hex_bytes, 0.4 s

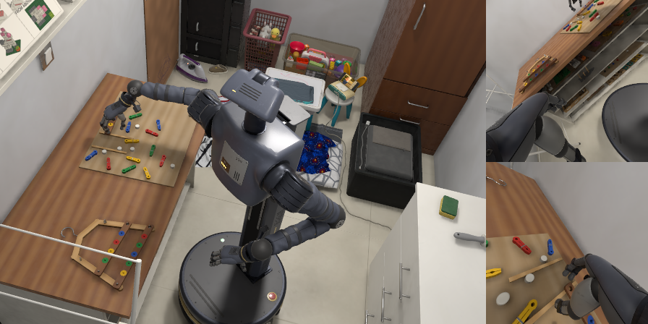R -400 1547 1516, -1 100 -4, -93 -3 -37, 44, tips 15 17 125, 24 76 125, 6 76 125, -10 40 66, -22 39 59. L 128 1587 898, 0 100 0, 94 0 -35, 96, tips 15 12 123, 21 -106 124, 4 -106 125, -13 -107 122, -28 -104 102. Base. Camera 1622, 8 74 66, 99 -11 0

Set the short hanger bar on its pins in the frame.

36D79E8137F1825C9589E800800800800800800800800800800800800800800800800800800800800800000800800800800800800800800800800800800800800800800800800
